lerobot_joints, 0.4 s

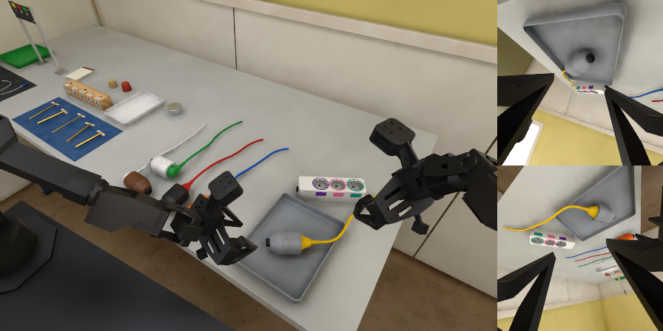R joints 23 -2 101 25 58 -49, 422 -234 1041, 22 49 -85, -90 45 2, 66. L joints 71 22 96 -52 30 79, 318 -32 939, 58 -46 -67, 55 83 -9, 66. Camera 16 -218 1480, 62 36 -70, 49 -87 -2
{"right_j1.pos": 23.4, "right_j2.pos": -1.9, "right_j3.pos": 101.1, "right_j4.pos": 24.8, "right_j5.pos": 58.2, "right_j6.pos": -48.8, "right_grip.pos": 100, "left_j1.pos": 71.1, "left_j2.pos": 21.9, "left_j3.pos": 96.0, "left_j4.pos": -52.4, "left_j5.pos": 30.2, "left_j6.pos": 78.5, "left_grip.pos": 99}

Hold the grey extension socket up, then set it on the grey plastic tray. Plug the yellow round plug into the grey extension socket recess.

{"right_j1.pos": 26.1, "right_j2.pos": 12.1, "right_j3.pos": 88.9, "right_j4.pos": 15.6, "right_j5.pos": 51.9, "right_j6.pos": -29.7, "right_grip.pos": 100, "left_j1.pos": 71.1, "left_j2.pos": 21.9, "left_j3.pos": 96.0, "left_j4.pos": -52.4, "left_j5.pos": 30.2, "left_j6.pos": 78.5, "left_grip.pos": 99}
